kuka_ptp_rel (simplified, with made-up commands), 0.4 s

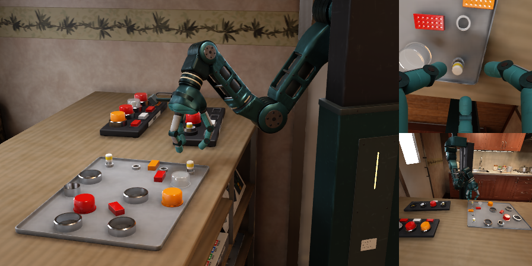R joints -88 28 114 25 -107 155, 49 435 926, 1 0 -100, 62 -78 1, 56, tips 0 -36 152, 32 18 153, -31 18 153. Torso joints 626. Base. Camera -1273 780 1405, 91 -26 -31, -28 -96 -1

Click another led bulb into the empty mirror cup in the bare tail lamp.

PTP_REL {A1 -1.49, A2 -1.41, A3 -1.34, A4 -0.06, A5 2.22, A6 -1.24}
GRIP(56.1)
